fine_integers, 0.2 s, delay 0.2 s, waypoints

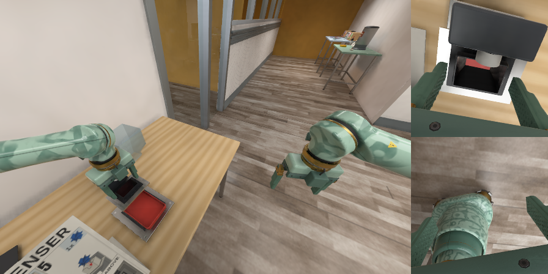R 421 -221 223, 0 0 -100, 0 -100 0, 110. L 376 325 174, -1 1 -100, 94 -35 -1, 77. Base. Camera 171 12 608, 75 11 -66, 15 -99 0
42092,-22069,22330,-31415,9,25,11000,37596,32473,17372,-25705,-17860,13,7691,0,0,0

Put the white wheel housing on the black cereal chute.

42109,-22014,22363,-31416,10,15,11000,37764,33707,21827,-25814,-17923,-95,9491,7,9,-13
